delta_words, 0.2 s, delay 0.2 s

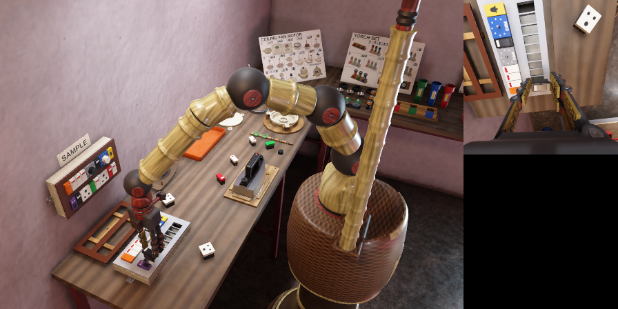R -268 1014 835, 1 100 0, 86 -1 -51, 43. Base. Camera 1122, 0 61 80, 100 0 0

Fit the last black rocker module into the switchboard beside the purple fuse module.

R left 10 down 14 away 3 ccw 5 close 10 B500500500
